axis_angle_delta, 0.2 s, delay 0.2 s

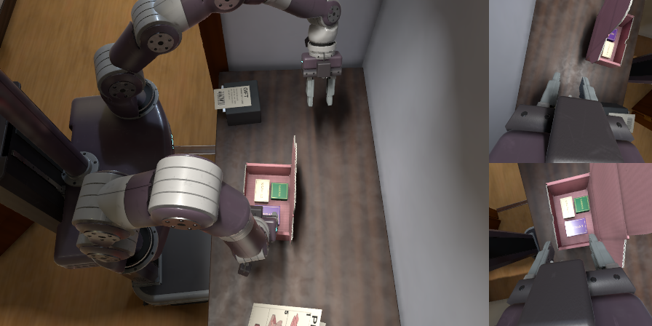R 348 -125 169, 10 50 -86, 98 -17 1, 70. L 544 160 227, -4 -53 -85, -100 6 1, 40. Base. Camera 346 -424 1119, -2 43 -90, 99 -9 -6

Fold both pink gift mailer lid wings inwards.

right position: -0.3 -0.1 0.1; rotation: 0.13 0.99 0.03 0.2
left position: -0.3 -0.1 0.2; rotation: 0.24 -0.97 -0.05 0.2
base: -6.5 1.3 -4.9
